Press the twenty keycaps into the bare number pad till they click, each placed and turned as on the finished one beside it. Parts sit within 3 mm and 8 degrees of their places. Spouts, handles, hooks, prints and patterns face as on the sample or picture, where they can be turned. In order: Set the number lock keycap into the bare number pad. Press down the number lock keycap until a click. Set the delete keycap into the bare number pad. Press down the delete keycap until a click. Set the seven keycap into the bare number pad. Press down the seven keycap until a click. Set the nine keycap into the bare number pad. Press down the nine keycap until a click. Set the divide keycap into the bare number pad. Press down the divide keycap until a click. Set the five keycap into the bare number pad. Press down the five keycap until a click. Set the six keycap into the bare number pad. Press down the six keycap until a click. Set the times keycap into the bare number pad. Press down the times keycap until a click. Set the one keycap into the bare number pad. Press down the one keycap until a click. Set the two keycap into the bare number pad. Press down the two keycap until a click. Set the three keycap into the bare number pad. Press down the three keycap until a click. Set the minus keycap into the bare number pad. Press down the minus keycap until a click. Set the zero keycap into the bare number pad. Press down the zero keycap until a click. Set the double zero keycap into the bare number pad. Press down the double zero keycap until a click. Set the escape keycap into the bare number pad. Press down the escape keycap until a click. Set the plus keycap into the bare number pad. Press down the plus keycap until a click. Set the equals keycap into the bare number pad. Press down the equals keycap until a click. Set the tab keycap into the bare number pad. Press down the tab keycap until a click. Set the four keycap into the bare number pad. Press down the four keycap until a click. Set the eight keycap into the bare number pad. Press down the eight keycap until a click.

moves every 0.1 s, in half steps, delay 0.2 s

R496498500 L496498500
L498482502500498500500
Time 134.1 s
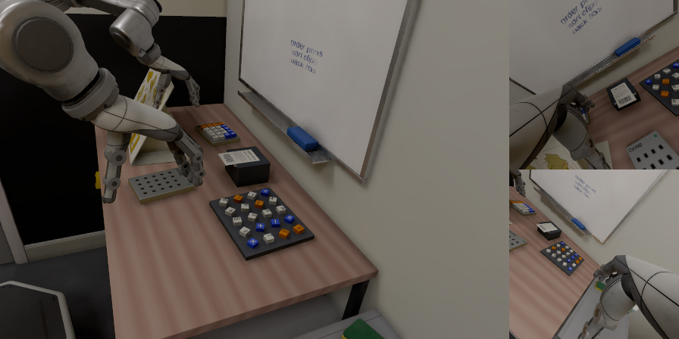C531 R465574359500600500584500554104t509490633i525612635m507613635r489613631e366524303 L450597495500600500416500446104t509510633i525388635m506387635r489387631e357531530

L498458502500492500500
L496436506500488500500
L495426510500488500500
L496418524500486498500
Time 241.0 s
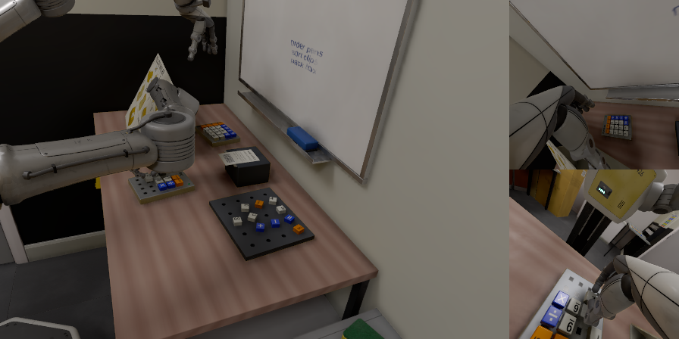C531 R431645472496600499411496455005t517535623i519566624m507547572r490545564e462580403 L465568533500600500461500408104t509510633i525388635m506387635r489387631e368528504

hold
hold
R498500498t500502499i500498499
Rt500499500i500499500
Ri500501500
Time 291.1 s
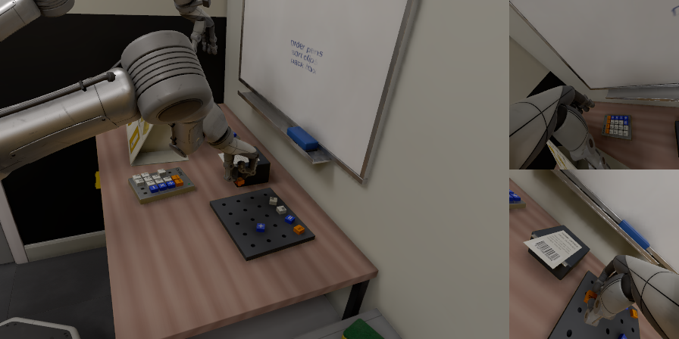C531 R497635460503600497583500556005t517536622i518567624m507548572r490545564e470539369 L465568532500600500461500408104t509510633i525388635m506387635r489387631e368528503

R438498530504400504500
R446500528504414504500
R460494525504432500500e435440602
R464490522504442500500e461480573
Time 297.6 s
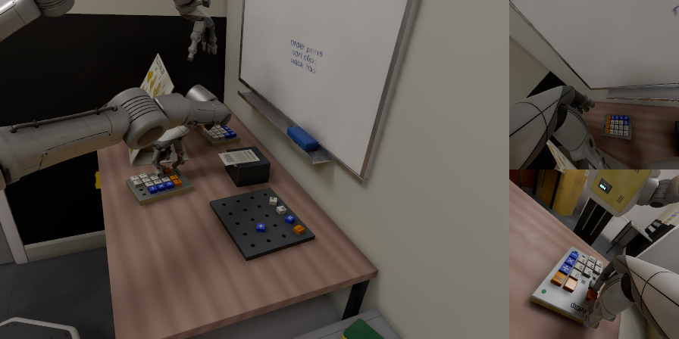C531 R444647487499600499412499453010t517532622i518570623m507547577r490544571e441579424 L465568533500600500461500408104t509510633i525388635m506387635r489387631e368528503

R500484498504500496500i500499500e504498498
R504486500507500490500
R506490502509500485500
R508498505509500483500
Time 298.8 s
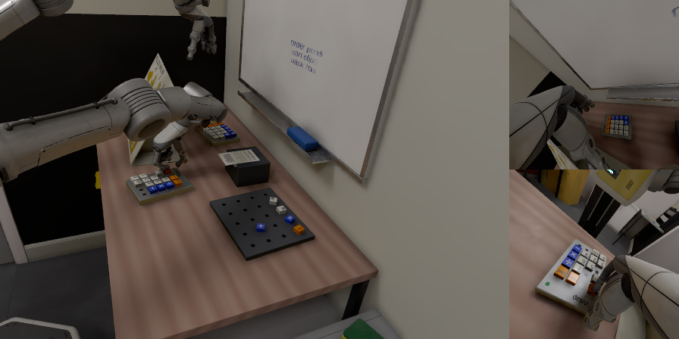C531 R446648489510599506412512454009t516530622i519565619m507547580r490543572e444573422 L465567532500600500461500408104t509510633i525388635m506387635r489387631e368528503

Ri498511507
R502500494502502498500i497512508
R507478490502506498500i497513508
R528468470500526500500i497514507
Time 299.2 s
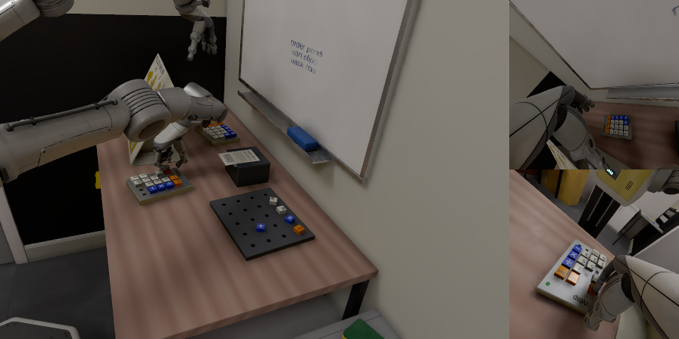C531 R446647489510599505412511454010t516530622i519566620m507547580r490543572e444574422 L465568533500600500461500408104t509510633i525388635m506387635r489387631e368528503

R554468444500552502500
R578472421502572504500i501497498
R590478410504584504500i502492496
R597484408504590506500e582464363
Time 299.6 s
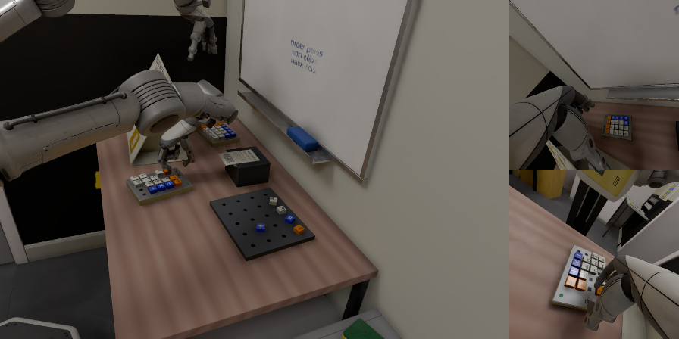C531 R454642482511599502403511478017t516530622i516580628m507547580r490543572e452566414 L465568533500600500461500408104t509510633i525388635m506387635r489387631e368528503

R597488408504590506500e566470362
R595492408504590504500e552476363
R595494408504590504500e539482368
R595496408506588502500e527482372
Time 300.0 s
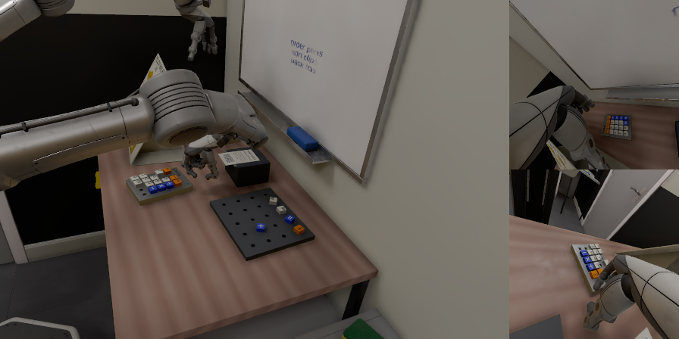C531 R474640463508600498409508541013t516530622i518572624m507547580r490543572e470556385 L465568533500600500461500408104t509510633i525388635m506387635r489387631e367528504

R595498408506588502500e514482379
R595500408506588500500
R592502410506588498500e501494398
R584504418504582498500e496494416
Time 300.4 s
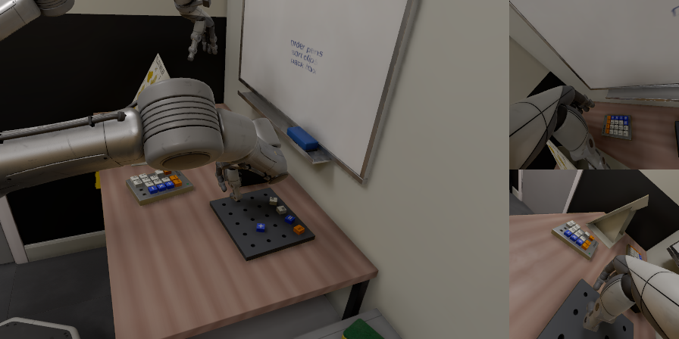C531 R495639444504600498453504588013t516530622i518572624m507547580r490543572e476550356 L465567532500600500461500408104t509510633i525388635m506387635r489387631e368528504

R573508429504572498500
R554508450502552498500
R532510468500532498500
R513506487500514498500
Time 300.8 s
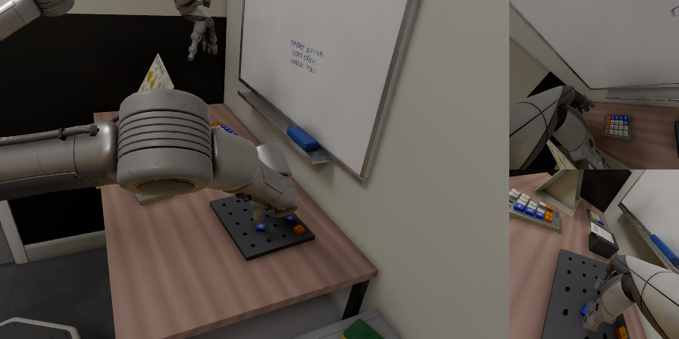C531 R512641427503600499508500600013t516530622i518572624m507547580r490543572e475548337 L465567532500600500461500408104t509510633i525388635m506387635r489387631e368528503

hold
hold
hold
hold
hold
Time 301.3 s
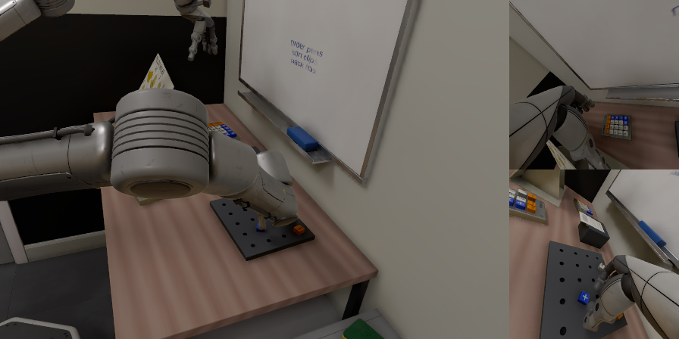C531 R515642424504600499518500598013t516530622i518572624m507547580r490543572e474547335 L465568532500600500461500408104t509510633i525388635m506387635r489387631e368528503

hold
R496498504
R498498506
R498498506
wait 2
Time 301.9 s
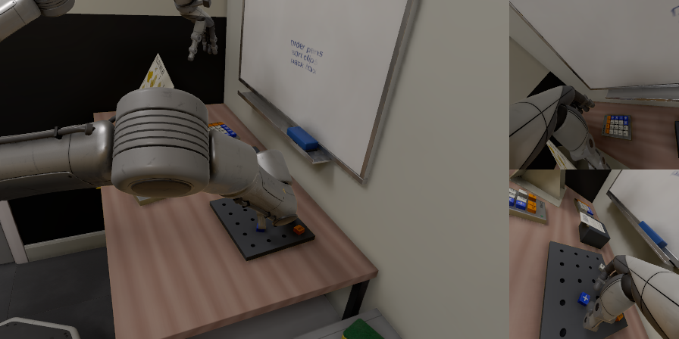C531 R515642425504600499518500598013t516530622i518572624m507547580r490543572e474547336 L465568532500600500461500408104t509510633i525388635m506387635r489387631e368528503

hold
R496518504
R493538508500502498500t500501500i500498499
R494536506t500504500i500494499
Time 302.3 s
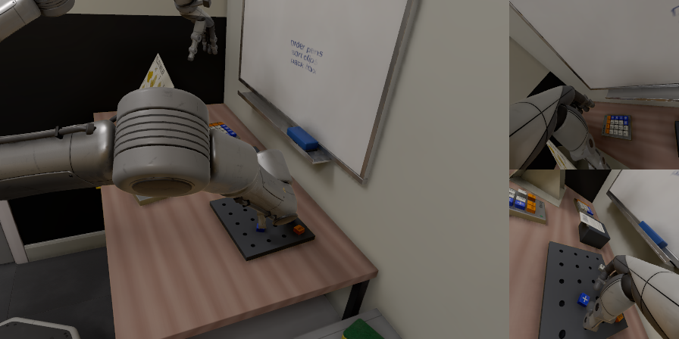C531 R515643425504600499518500598013t516530622i518572624m507547580r490543572e474547336 L465567532500600500461500408104t509510633i525388635m506387635r489387631e368528503

R496520502i500495500
Rt501504500i501496500
Rt501504500i501495500
Rt500501500i500499500
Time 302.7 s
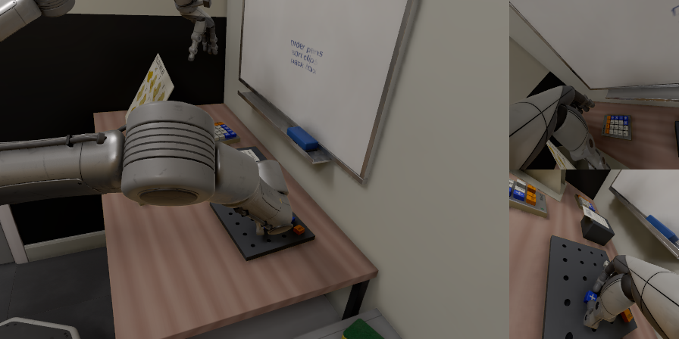C531 R515649426504600499518500598007t517534622i518567624m507547580r490543572e476551337 L465568532500600500461500408104t509510633i525388635m506387635r489387631e368528503

Rt500503499i500497498m500500498r500500498
Rm500500496r500500497
Rt500504499i500496499r500500497
Rm500500497r500500497
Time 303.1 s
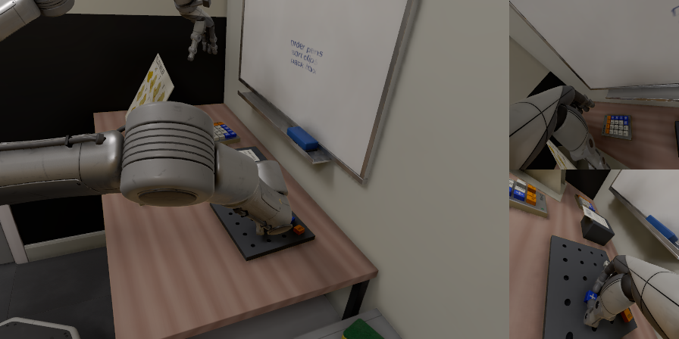C531 R515649426505600499518500598005t517535622i518566623m507547579r490543570e476551337 L465568532500600500461500408104t509510633i525388635m506387635r489387631e368528503

R498492500m500500497r500500497
R498484500m500500497r500500497
R498468500
R492454503500498500500i501496498m500501498r500501498
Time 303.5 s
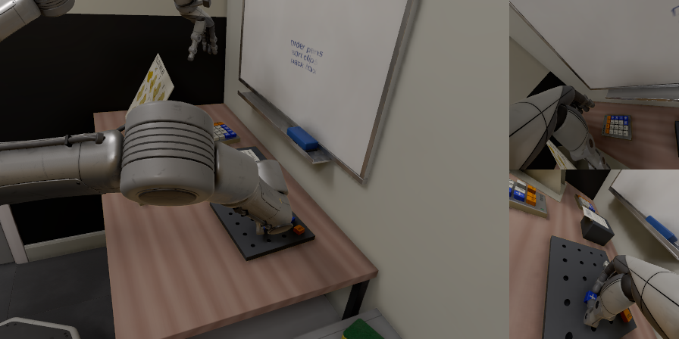C531 R515648426505600499518500598005t517535622i518566624m507547574r490543566e476551337 L465568532500600500461500408104t509510633i525388635m506387635r489387631e368528503

R463444513500490500500
R430446525500484502500
R403458535500478502500
R389474542500474502500
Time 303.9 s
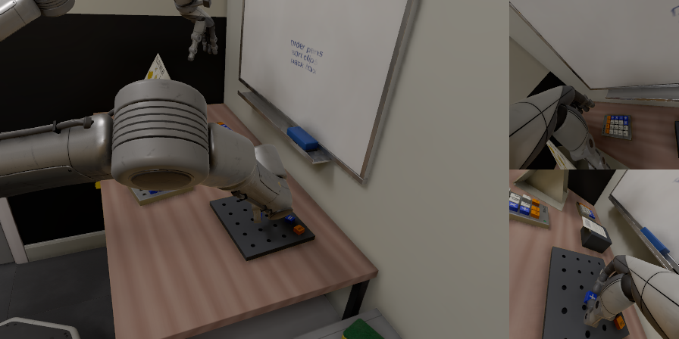C531 R510639428505600500514500599006t517535622i519566624m507548572r490544564e474545337 L465568532500600500461500408104t509510633i525388635m506387635r489387631e368528503

R383486544502472502500
R381492544502470504500
R381494544502470504500
R379498544500472504500
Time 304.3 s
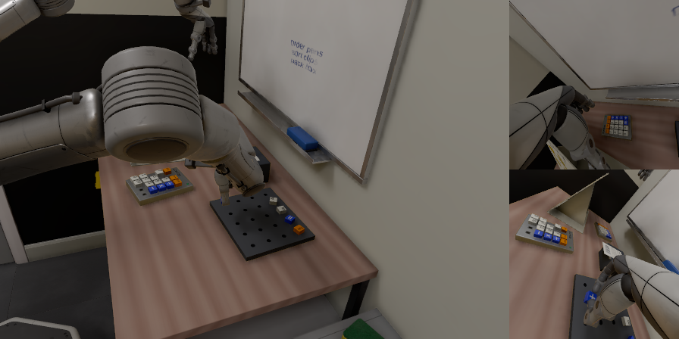C531 R487635437504600501495499600006t517535622i519566624m507548572r490544564e472538340 L465568532500600500461500408104t509510633i525388635m506387635r489387631e368528503

R379502546500472504500
R381504546502472504500
R383508544502472504500
R383512542502472504500
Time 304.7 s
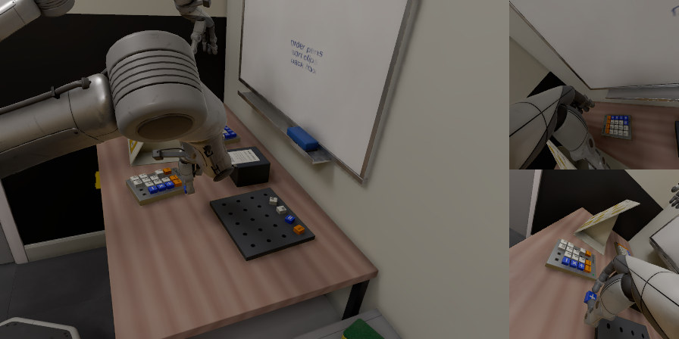C531 R462635446501600502475499597006t517535622i519566624m507548572r490544564e471536349 L465568532500600500461500408104t509510633i525388635m506387635r489387631e368528503

R393516539502474504500
R410518532500478502500
R438518522500486502500
R465514512502492502500
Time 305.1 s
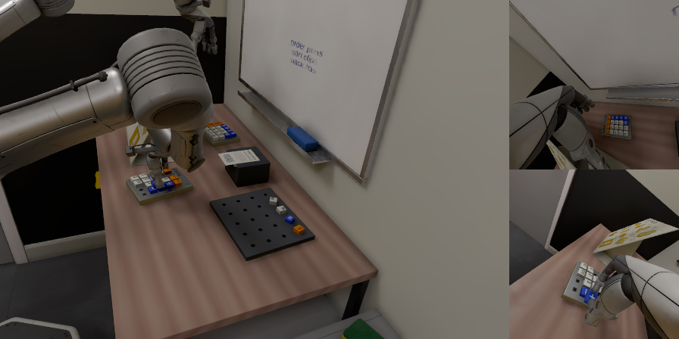C531 R440638455499600502457497590006t517535622i519566624m507548572r490544564e470537362 L465568533500600500461500408104t509510633i525388635m506387635r489387631e368528503

R486508503
R494502500
R498498498500500500500
R498498500
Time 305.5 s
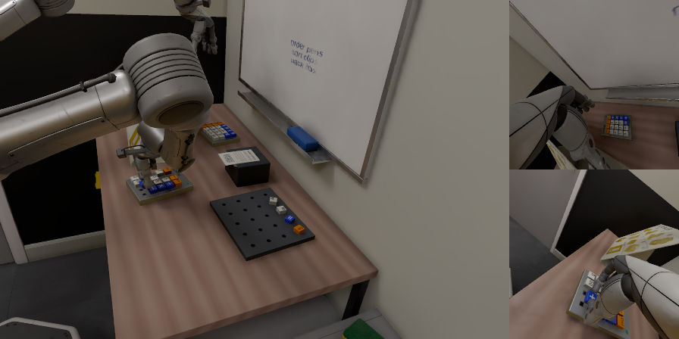C531 R433641457498600502452497588006t517535622i519566624m507548572r490544564e470540369 L465568533500600500461500408104t509510633i525388635m506387635r489387631e368528503

hold
hold
hold
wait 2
R500500496
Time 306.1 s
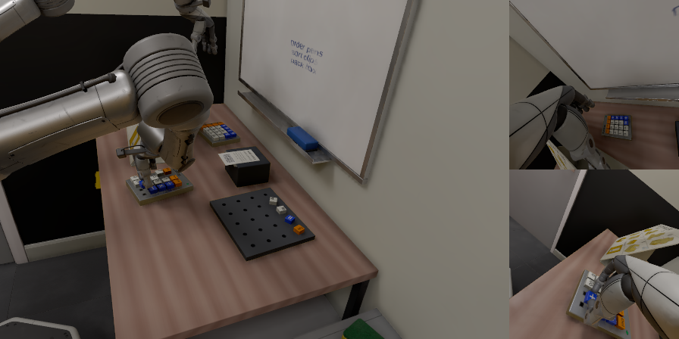C531 R433641457498600502452497588006t517535622i519566624m507548572r490544564e470540369 L465568533500600500461500408104t509510633i525388635m506387635r489387631e368528503

hold
hold
hold
R496500498502500498500
R494500496502502498500
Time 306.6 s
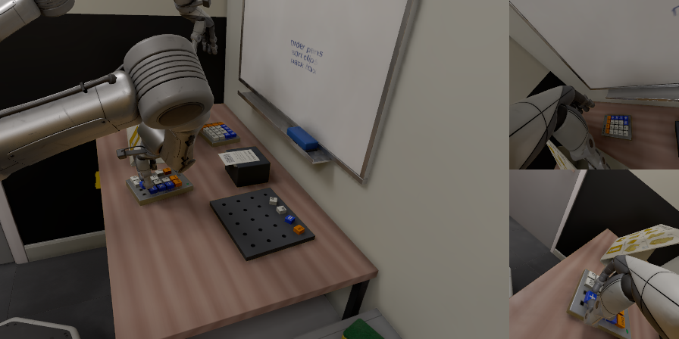C531 R433641457498600502452497588006t517535622i519566624m507548572r490544564e470540369 L465568533500600500461500408104t509510633i525388635m506387635r489387631e368528503

hold
hold
R498500498502500500500
hold
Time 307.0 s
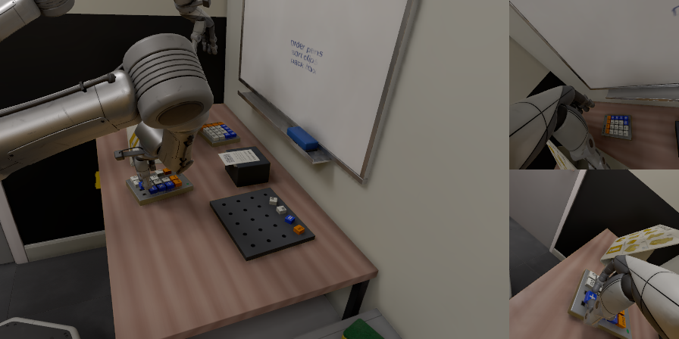C531 R433641456498600503453496588006t517535622i519566624m507548572r490544564e470540368 L465568533500600500461500408104t509510633i525388635m506387635r489387631e368528503

hold
R498498500
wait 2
R498510500
R496520500
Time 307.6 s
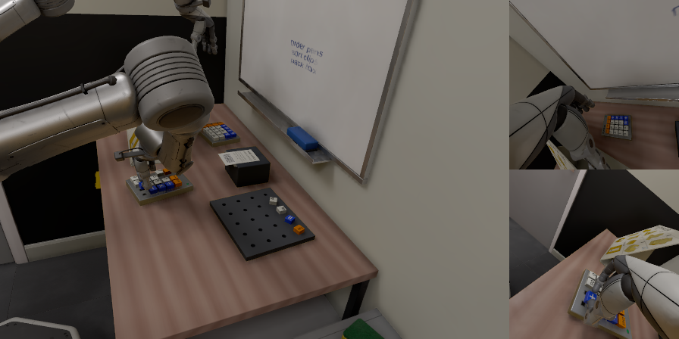C531 R433641456498600504453496588006t517535622i519566624m507548572r490544564e471541368 L465568533500600500461500408104t509510633i525388635m506387635r489387631e368528503

R498522498498500500500
R498514498
R498510500
R498506500
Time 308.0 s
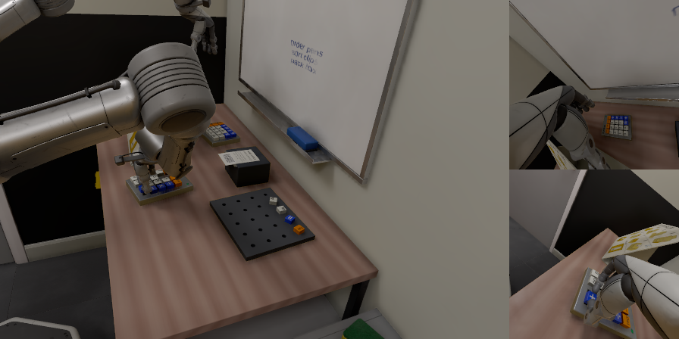C531 R432645456498600503453496588006t517535622i519566624m507548572r490544564e471543369 L465568533500600500461500408104t509510633i525388635m506387635r489387631e368528503

hold
R498502498
hold
hold
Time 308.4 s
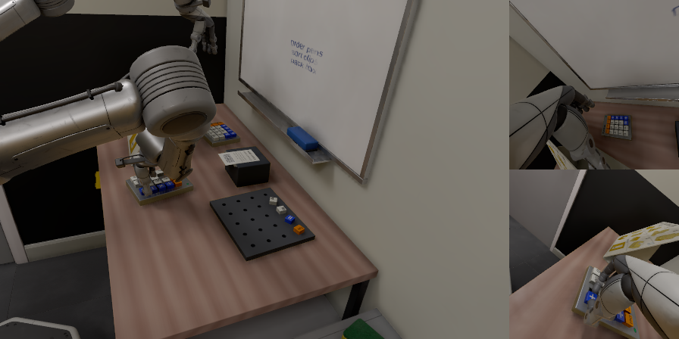C531 R432646456498600503453497588006t517535622i519565624m507548572r490544564e471544370 L465568533500600500461500408104t509510633i525388635m506387635r489387631e368528503

Ri500498499
R498500500t500501500i500499500
R498498500t500499500i500501500
hold
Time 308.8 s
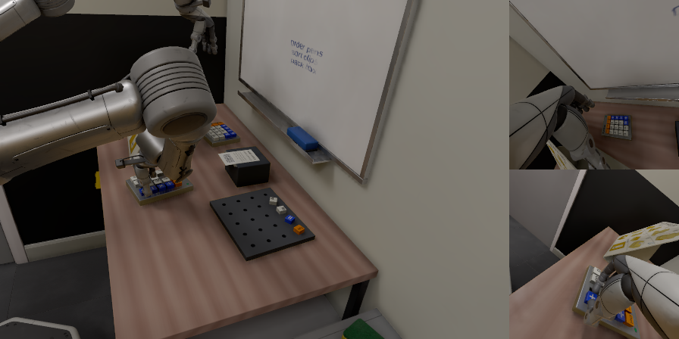C531 R432647456498600503453497588006t517535622i519566624m507548572r490544564e471544370 L465568533500600500461500408104t509510633i525388635m506387635r489387631e368528503

R498492498t500498500
R500488498t499496500i499505500m500499503r500499503
R504486494494500496500m500499506r500499505
R509486491487500491500m500500506r500499505
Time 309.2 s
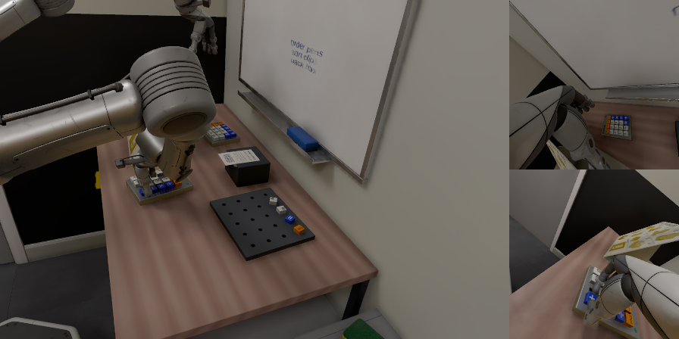C531 R432646456498600503453496588007t517534622i519566624m507548572r490544564e471544370 L465568533500600500461500408104t509510633i525388635m506387635r489387631e368528503

R511492487481500489500m500500505r500500504
R511502487479500488500
R507512490
R502518496
